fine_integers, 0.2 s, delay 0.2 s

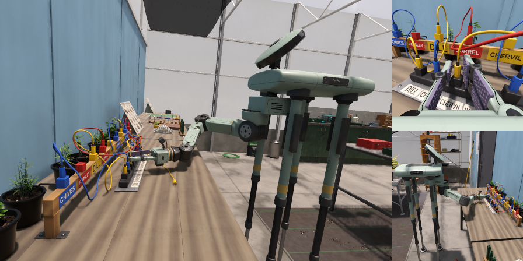R 795 107 898, 94 35 -3, 35 -94 2, 22. Base. Camera 654 966 1174, -14 -98 -16, -99 13 8
79535,10739,89771,-20658,-3985,-20108,2214,0,0,0

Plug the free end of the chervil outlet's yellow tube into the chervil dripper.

74771,8954,90502,-20645,-3984,-20115,1913,-2,-2,-3
